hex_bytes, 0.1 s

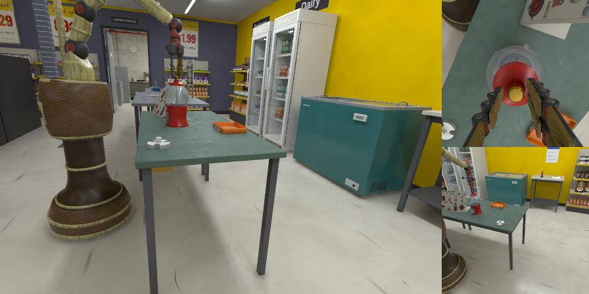R -280 -8 1462, 0 100 0, 64 0 76, 39. Base. Camera 1050, 1 29 96, 100 -4 0

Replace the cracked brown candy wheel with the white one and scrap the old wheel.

7FF800807802800AB0B38800800800
